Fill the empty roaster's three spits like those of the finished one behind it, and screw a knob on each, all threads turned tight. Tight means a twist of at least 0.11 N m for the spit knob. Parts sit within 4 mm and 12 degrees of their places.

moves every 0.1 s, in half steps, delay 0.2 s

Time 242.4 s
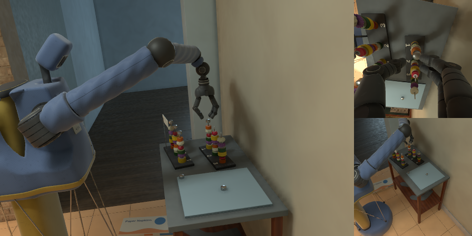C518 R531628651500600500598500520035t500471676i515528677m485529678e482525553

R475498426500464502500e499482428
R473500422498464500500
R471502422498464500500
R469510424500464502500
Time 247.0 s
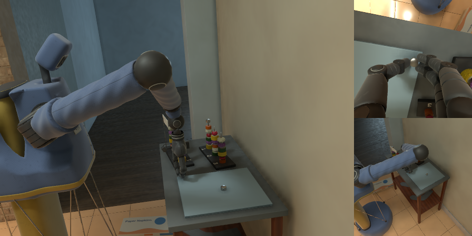C518 R491672573500600500479500598013t500482675i515518678m485517677e479531480

R515464521500476500500i500490496
R520464527500468500500
R528458536498464500500
R531454540498464500500
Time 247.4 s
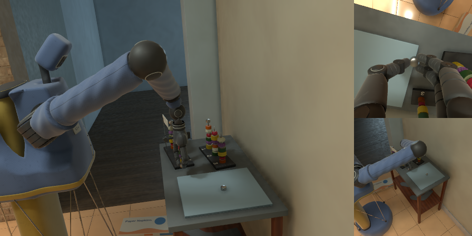C518 R494662577500600500470500595013t500482675i515518678m485517677e477524482

R533452542500464500500e495470538
R533452542500464500500e495470540
R533454542500464500500e495474540
R533454544500464500500e495474542
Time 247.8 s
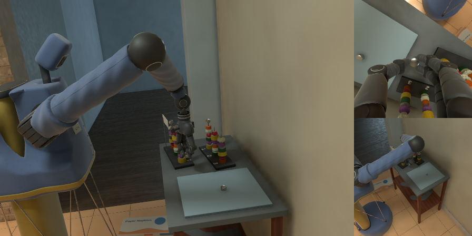C518 R502653585500600500444500583013t500482675i515518677m485516677e476517490

R533452544500464500500
R531452542500462498500
R531452542500462498500
R531456540500464500500
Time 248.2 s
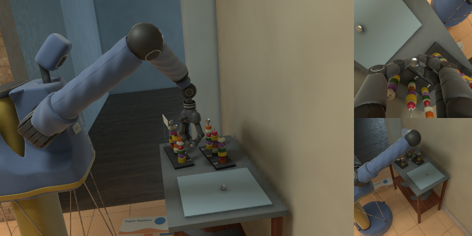C518 R509643595499600500423500564013t500482675i515518677m485516677e474511500

R531462540500464500500e493480548
R529468538500466498500e493480546
R527472538500466498500e495486546
R533476542500466500500e500492554
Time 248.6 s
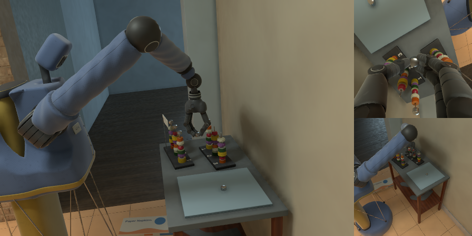C518 R517634604500600500408500539013t500482675i515518677m485516677e472505510

R540478553500466500500
R546482557500466498500
R544490555500466498500
R542492555500464498500
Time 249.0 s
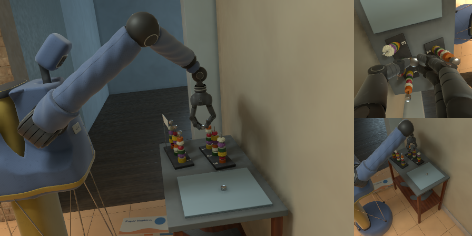C518 R525629613500600500401500514013t500482675i515518677m485516677e471502523

R542496553500464498500
R535498545500468498500
R524500534500474498500
R515506521500486498500
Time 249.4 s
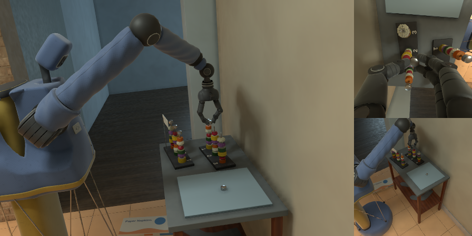C518 R536628625500600500401500486013t500482675i515518677m485516677e471503538

R507512513e506514522
R502510506
hold
R498496502500500500500
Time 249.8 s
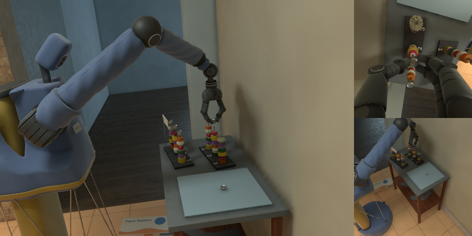C518 R540630631500600500404500474013t500482675i515518677m485516677e472505546

hold
hold
hold
R498508502
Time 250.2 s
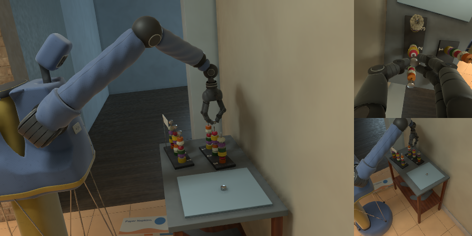C518 R540630631500600500404500474013t500482675i515518677m485516677e472505546

R498516502
R498516502
R498510502
R498508502
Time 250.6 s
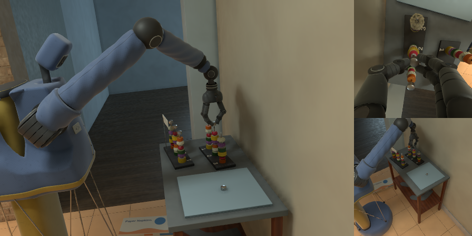C518 R540633631500600500404500474013t500482675i515518677m485516677e472506546

R498506502
R498504502
hold
hold
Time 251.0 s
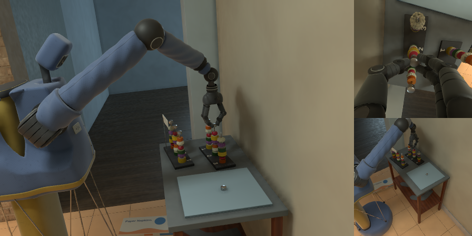C518 R540635631500600500404500474013t500482675i515518677m485516677e473507546

hold
R496498502500544500500
R496498500500588500500
R496498500502604500500e527540480
R494498500500606498500
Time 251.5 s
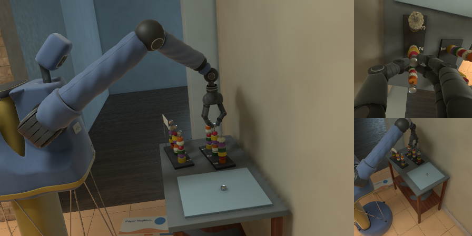C518 R540635631500600500401500487013t500481676i515517677m485516677e475509545

R494498502500602498500
R494498502500600500500
R492498501500600500500e523540492
R492498501500600500500e521538493
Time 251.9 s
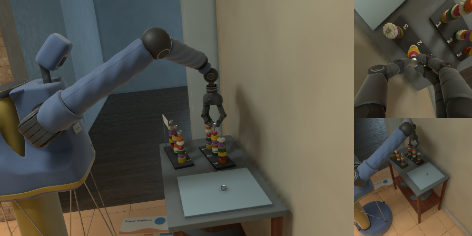C518 R540635630501600500421500561013t500481676i515517677m485515677e480517540

R492498503500598500500e521540493
R492498503500598500500e518540495
R492498505500600500500e516538497
R492498505500600500500e516538499
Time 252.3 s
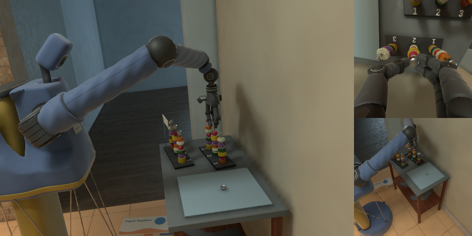C518 R540635630500600500486500599013t500481676i515517677m485515677e484525536

R492500505500598500500e516536499
R494498506500596500500e514534499
R493498508500594498500
R493498508500594498500
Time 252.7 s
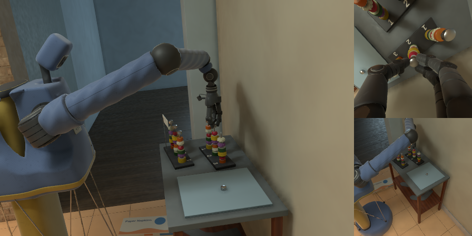C518 R540635630500600500558500581013t500481676i515517677m485516677e488531534

R493498508502582500500e510524507
R495492508502546500500e500500506
R496488506500514500500e495490510
hold
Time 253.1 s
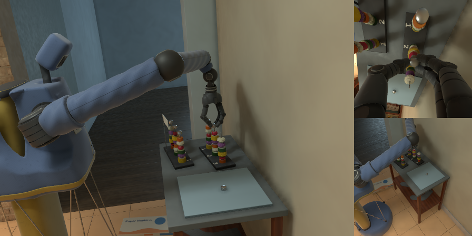C518 R539635630500600500597500525013t500481676i515517677m485516677e490537534

R496490506
hold
hold
R496492506500502500500t500507497i500494498m500496498e497494508
Rt500502500i500499500m500499500e495488510
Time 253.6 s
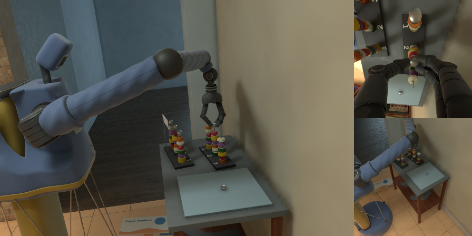C518 R539634630500600500598500519013t500482676i515517677m485516677e489535534

R496498504t500499500i500501500m500501500
R498506500500490498500t500497500i500502500m500502500
R498506500500454500500t500496500i500503500m500503500
R498502500500418502500t500496500i500504500m500504500e491482507
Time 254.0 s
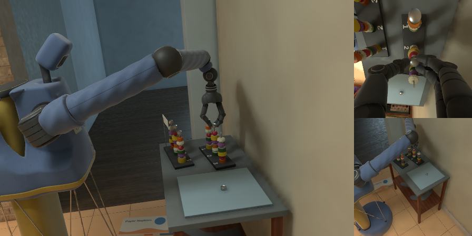C518 R539634631500600500598500517015t500481676i515518678m485518678e488534534

R498498500500404500500
R498496500500402500500m500503500
R500496500500402500500t500498500i500501500m500503500e487474515
R500498502500402500500i500501500
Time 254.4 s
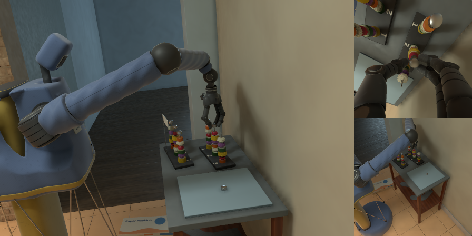C518 R539636630500600500577500564023t500477676i515522677m485521678e487530535

R500498502500402500500i500502500e485470517
R500496500498402500500t500499500
R500494502498402500500t500499501i500501501
R500498502500400502500e482472523
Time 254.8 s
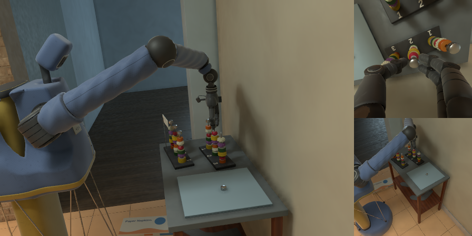C518 R540636630500600500511500599027t500475676i515524677m485524678e483523537

R502498502500400500500
R500496502500398500500
R498496504500398500500e478470529
R498496504500396500500
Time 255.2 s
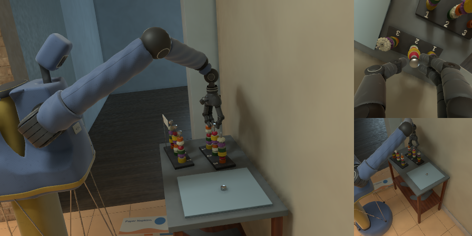C518 R540636630500600500438500579028t500474677i515525678m485524678e479515541

R498496504500394500500
R500496504500394500500
R500496504498392500500e471470538
R498496506500392500500
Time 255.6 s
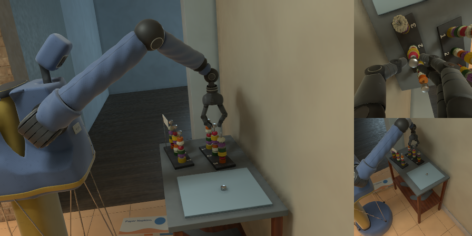C518 R540635630500600500401500510028t500474677i515525678m485524678e473507546

R496496504500394500500e469474538
R496498502500394500500
R496496504500394500500
R496496504500398500500
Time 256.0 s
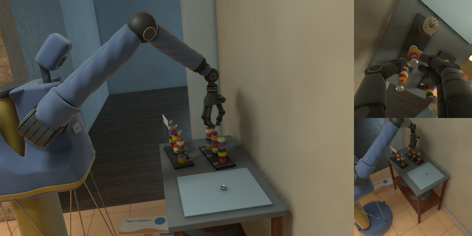C518 R540636631500600500426500433028t500474677i515525678m485524678e465499555

R496496502500404500500e489492521
R496498502500406500500e502502504
R496498500500408500500e506506500
R496498500500408500500e506506500
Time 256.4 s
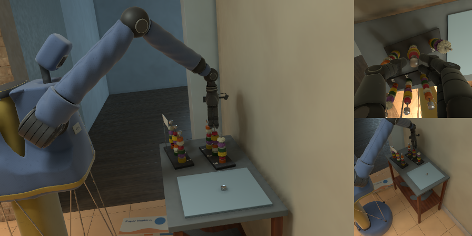C518 R540635631500600500495500400028t500474677i515525678m485524678e459495561

R496496502500406500500e506506500
R496496502498406500500t500506500i500494500m500496501e506508500
R496498500498408500500e506508502
R496498500500410500500t500506500i500494500m500495500e506506502
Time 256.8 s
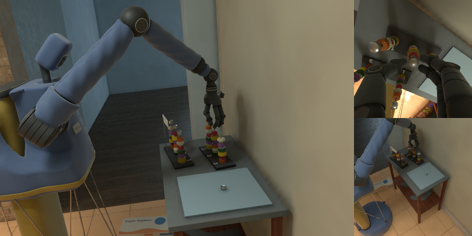C518 R539635631500600500562500422028t500474677i515525678m485524678e459494561

R498498500500438500500t500503500i500494500m500494500e506508502
Rt500500499i500494500m500494500
Ri500499500m500494500
R498498502500504500500t500506498i500497498m500498498
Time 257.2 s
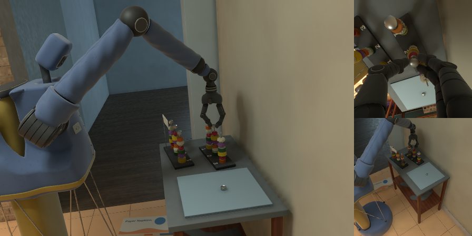C518 R539635631500600500596500472017t500479677i515518679m485519678e459494560

R496498502500538500500t500511496i500494497m500496497
R496498504500580500500t500512496i500493497m500495497
R500498502500602500500m500493498
R500498502500608500500t500511497i500491497m500492498
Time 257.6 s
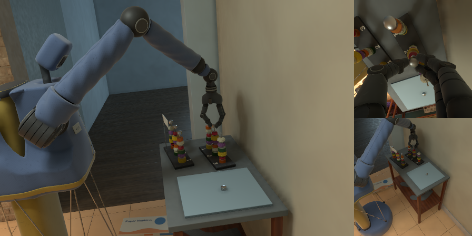C518 R539636631500600500592500462015t500480676i515517678m485518678e460495559

R500498502500608500500t500512496i500491497m500492497
R500498502500608498500
R500500502500606498500m500492497e542550469
R500498502500606500500
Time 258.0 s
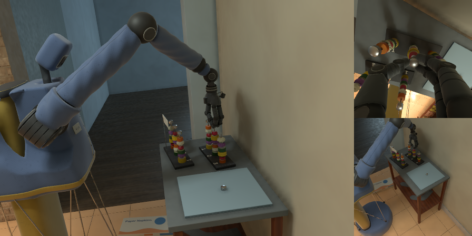C518 R539635631500600500536500407014t500481677i515516678m485517678e468502551

R498498500500606500500
R498500500500604500500
R498500500500602500500
R498498500500602500500
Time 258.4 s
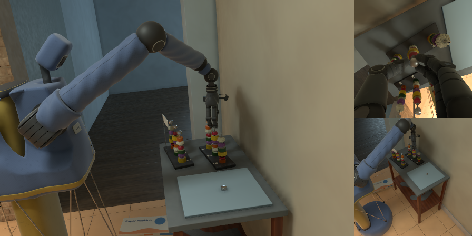C518 R540635631500600500456500410013t500480677i515516678m485517678e476511544

R498500500498602498500
R498500500498602498500e520538495
R496500500500602500500
R496500500500598500500
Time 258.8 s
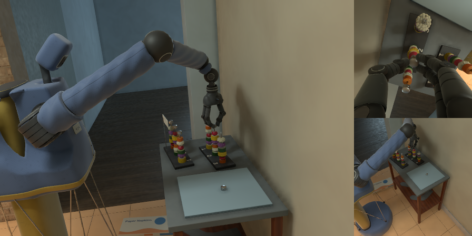C518 R540635631500600500405500468013t500481677i515516678m485517678e482520539

R496500500500596500500e516534495
R496500500500598500500
R496500500500598498500
R494500500500598498500
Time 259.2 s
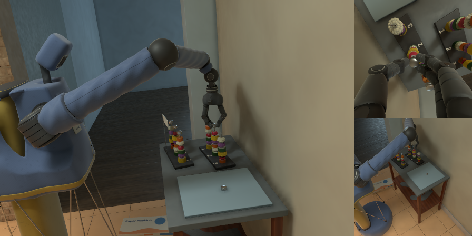C518 R540635630500600500410500543013t500481677i515516678m485517678e485527536

R494500500500598500500e514534499
R494500500500594500500
R494500502500594500500
R494500502500592500500e510526505
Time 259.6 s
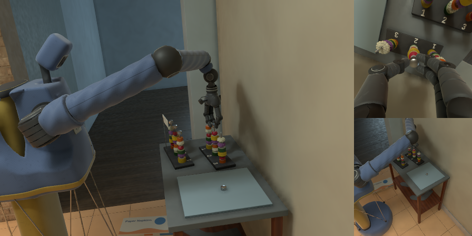C518 R540635630500600501464500593013t500481677i515516678m485517678e489534533

R494500502498594500500e504514506
R494500502498594498500e503510508
R494500504500594498500e503508508
R496500504500592500500e502508506
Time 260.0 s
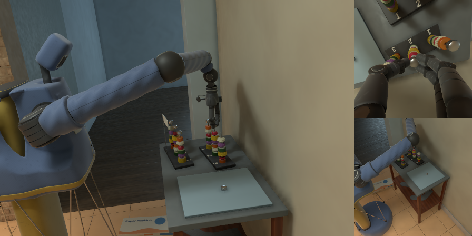C518 R540635630500600500535500594013t500482676i515517678m485518678e490538533

R496500502500592500500e501506508
R496500502500592500500e500502504
R496500502500566500500
hold
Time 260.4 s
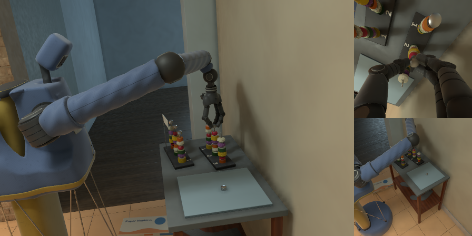C518 R539635630500600500588500547013t500482676i515517678m485518678e490539533

R496500502500504500500
hold
Rt500510496
R496500500498500500500t500504499i500496499m500496499e497494510
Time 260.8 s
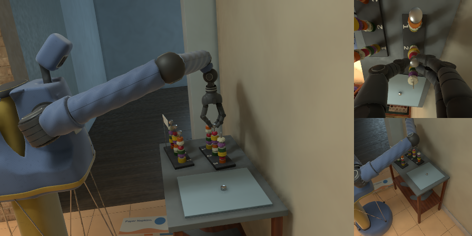C518 R539635631500600500598500519013t500482676i515517678m485518678e491539533

R496500500498504500500t500499500i500501500m500501500e495488510
R498500500500502500500t500498500i500502500m500502500e497492508
R498500500500494500500t500497500i500502500m500503500
R498500500500464500500t500496500i500504500m500504500
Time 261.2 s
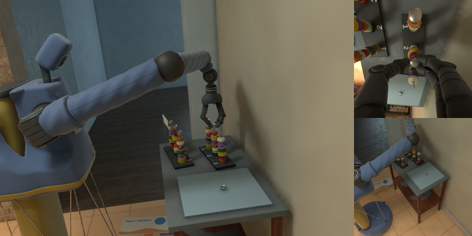C518 R539635630500600500599500517015t500481677i515518679m485519678e490537533

R498500500500426500500t500494500i500507500m500506500
R498498502498406500500m500504500e491478513
R498498504498402500500
R498496504500402500500i500501500e487472513
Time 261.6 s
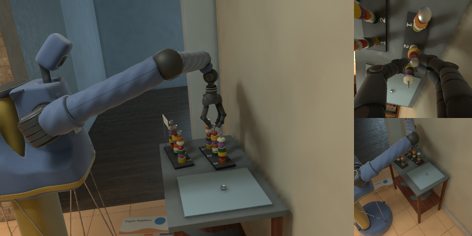C518 R539636630500600500590500544025t500476677i515523678m485523678e489535533

R500496500500402502500i500499500
R502496500500404502500
R502498500500404500500e487472515
R500498502500402500500
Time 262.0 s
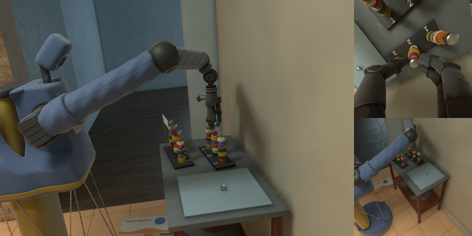C518 R539636630500600500535500594030t500473677i515526678m485525678e486528535

R498496504500402500500
R498498504500404500500e485472521
R500496502500402500500
R500496502500398500500
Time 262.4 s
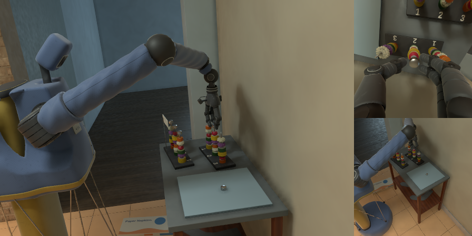C518 R540636630500600500461500592029t500473677i515525678m485525678e483522538

R500496502498398500500e478470527
R500496504498398500500
R498496506500396500500e476468528
R498498504500396500500
